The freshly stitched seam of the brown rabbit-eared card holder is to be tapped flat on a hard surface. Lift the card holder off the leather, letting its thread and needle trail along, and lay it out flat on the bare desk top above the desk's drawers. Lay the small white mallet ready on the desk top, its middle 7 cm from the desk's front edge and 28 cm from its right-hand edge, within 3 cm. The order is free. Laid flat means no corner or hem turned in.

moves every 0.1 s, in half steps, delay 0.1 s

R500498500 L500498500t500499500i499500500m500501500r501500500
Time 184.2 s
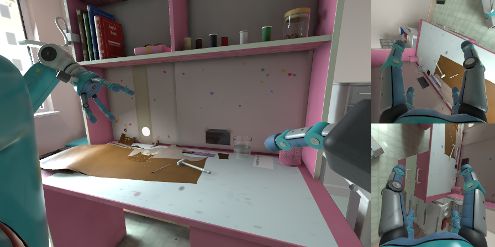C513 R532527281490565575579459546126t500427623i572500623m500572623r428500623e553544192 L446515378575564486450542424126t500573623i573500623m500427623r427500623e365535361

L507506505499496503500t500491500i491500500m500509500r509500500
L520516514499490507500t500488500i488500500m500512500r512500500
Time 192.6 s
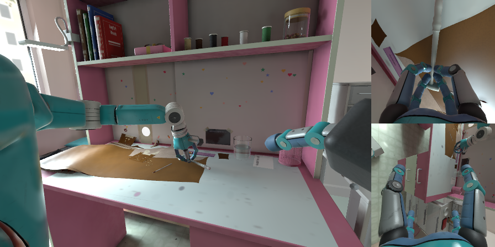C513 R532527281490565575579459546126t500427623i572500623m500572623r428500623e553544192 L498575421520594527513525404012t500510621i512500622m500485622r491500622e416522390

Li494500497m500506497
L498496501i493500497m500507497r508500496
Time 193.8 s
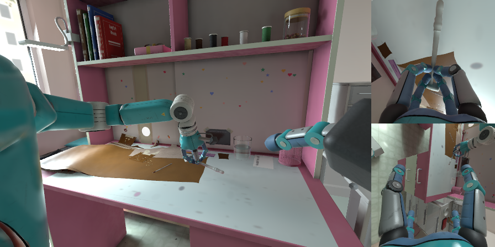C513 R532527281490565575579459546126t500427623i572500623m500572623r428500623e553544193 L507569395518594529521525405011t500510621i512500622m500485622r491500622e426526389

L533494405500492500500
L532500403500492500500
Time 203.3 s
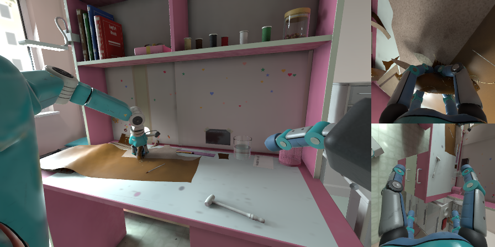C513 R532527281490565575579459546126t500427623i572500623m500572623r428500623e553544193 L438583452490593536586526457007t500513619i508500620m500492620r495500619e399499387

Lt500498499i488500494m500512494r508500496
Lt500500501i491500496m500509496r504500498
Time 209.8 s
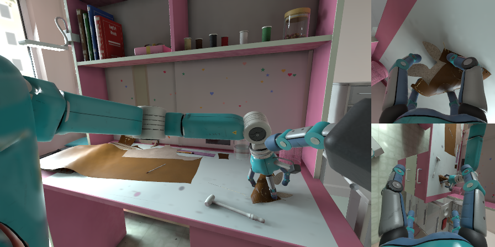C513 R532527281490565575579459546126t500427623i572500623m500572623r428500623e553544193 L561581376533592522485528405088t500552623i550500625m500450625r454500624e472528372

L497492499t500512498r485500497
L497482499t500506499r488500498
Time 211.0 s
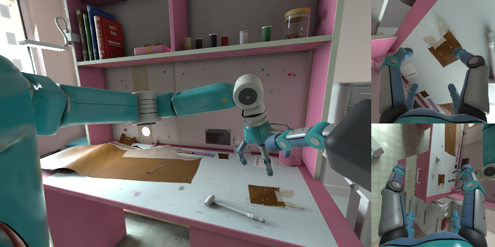C513 R532527281490565575579459546126t500427623i572500623m500572623r428500623e553544193 L553555371533592522485527405101t500557623i557500623m500443623r442500623e467517379

hold
hold
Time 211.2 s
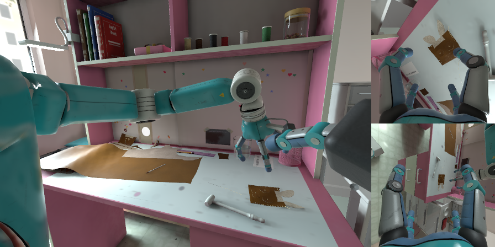C513 R532527281490565575579459546126t500427623i572500623m500572623r428500623e553544193 L552553371533592522485527405101t500557623i557500623m500443623r442500623e467517379

hold
hold
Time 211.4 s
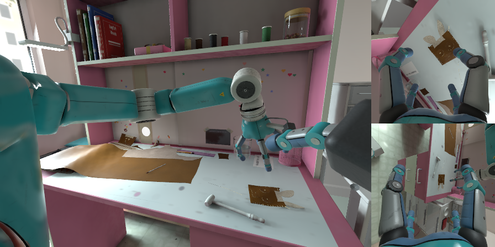C513 R532527281490565575579459546126t500427623i572500623m500572623r428500623e553544193 L552553371533592521485527405101t500557623i557500623m500443623r442500623e467517379

hold
hold
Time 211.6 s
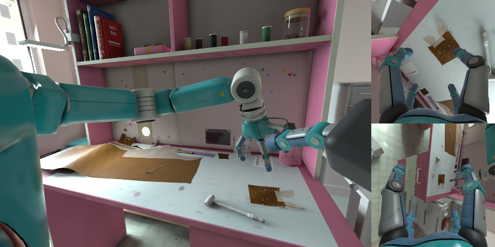C513 R532527281490565575579459546126t500427623i572500623m500572623r428500623e553544193 L552553371533592521485527405101t500557623i557500623m500443623r442500623e467517379

hold
hold
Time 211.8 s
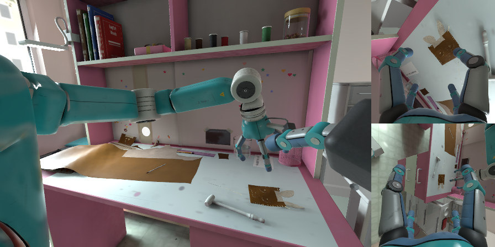C513 R532527281490565575579459546126t500427623i572500623m500572623r428500623e553544193 L553553371533592521485527405101t500557623i557500623m500443623r442500623e467517379

hold
hold
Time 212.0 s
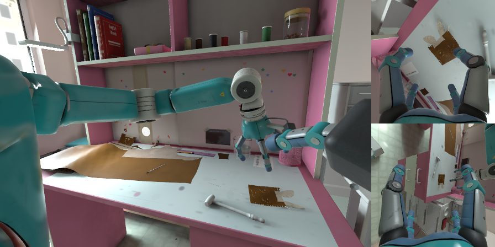C513 R532527281490565575579459546126t500427623i572500623m500572623r428500623e553544193 L553553371533592521485527405101t500557623i557500623m500443623r442500623e467517379

done
